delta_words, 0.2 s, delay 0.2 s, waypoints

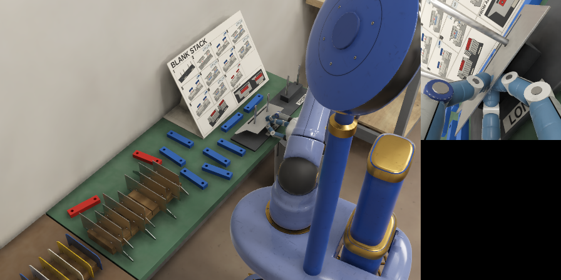R 196 1334 1464, -78 14 61, 12 99 -8, 0, tips 0 -8 146, 5 4 145, -5 4 145. Base. Camera 1379, -1 70 72, 100 1 0

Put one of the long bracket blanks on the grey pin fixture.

R down 5 near 1 tipaway 0 open 37t500526481i469481469m532482469 B500500500
